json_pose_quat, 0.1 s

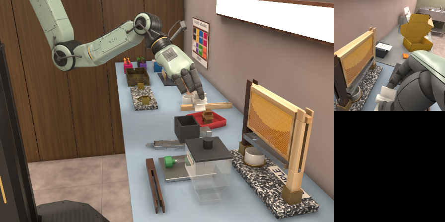R 554 -430 1043, 47 -6 -88, -5 -100 4, 13, tips 20 34 149, 20 78 150, 8 54 76, -14 51 68. Camera 219 -1284 1348, 25 89 -37, 96 -27 -1
{"arm": {"position": [0.554, -0.430, 1.043], "rotation": [0.025, 0.969, -0.022, 0.245], "gripper": 0.013, "thumb": [0.020, 0.034, 0.149], "index": [0.020, 0.078, 0.150], "middle": [0.008, 0.054, 0.076], "ring": [-0.014, 0.051, 0.068]}}

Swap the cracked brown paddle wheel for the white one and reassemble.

{"arm": {"position": [0.521, -0.452, 1.039], "rotation": [0.030, 0.970, -0.028, 0.241], "gripper": 0.000, "thumb": [0.021, 0.043, 0.146], "index": [0.022, 0.069, 0.148], "middle": [0.008, 0.054, 0.077]}}
